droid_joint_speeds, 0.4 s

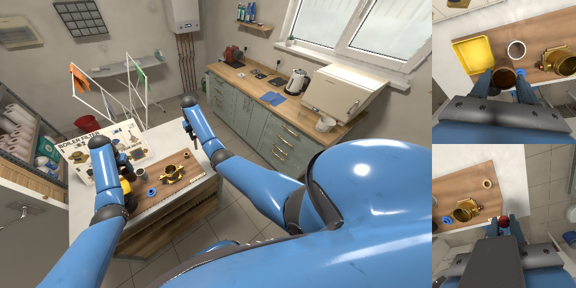R joints -5 48 63 0 -111 0, 682 -162 256, 0 0 -100, 9 -100 0, 25. L joints 3 41 65 0 -106 163, 659 243 193, 0 0 -100, -25 -97 0, 53. Torso joints 832. Base. Camera 101 -33 874, 59 -27 -76, -42 -91 0

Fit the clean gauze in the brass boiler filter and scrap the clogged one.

[0.00, 0.00, 0.00, 0.00, 0.00, 0.00, 1.00, 0.33, 0.16, -0.50, 0.00, 0.35, 0.01, 0.54, 0.000, 0.000, 0.000, 0.000]
